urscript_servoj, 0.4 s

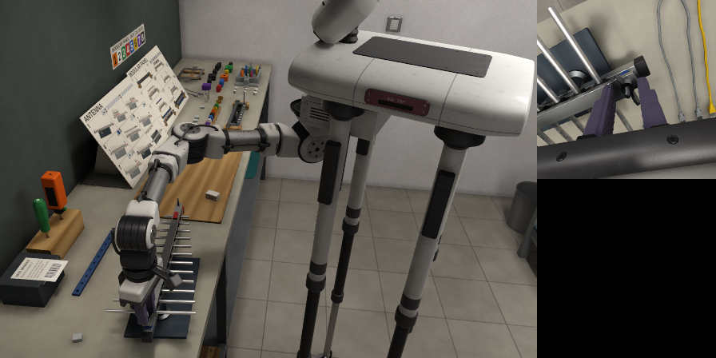R joints -45 98 -95 72 99 -87 100, 345 617 129, 0 1 -100, -27 96 1, 26. Torso joints 684. Base. Camera -183 1115 917, 38 -76 -53, -88 -47 4
servoj([-0.7785, 1.7145, -1.6649, 1.2517, 1.7321, -1.5221, 1.7500])
rq_move(194)
set_torso([0.684])
set_base([0.000, 0.000, 0.0000])

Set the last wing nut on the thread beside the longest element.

servoj([-0.6704, 1.7829, -1.6174, 1.3493, 1.7830, -1.5672, 1.7708])
rq_move(208)
set_base([0.000, 0.000, 0.0002])
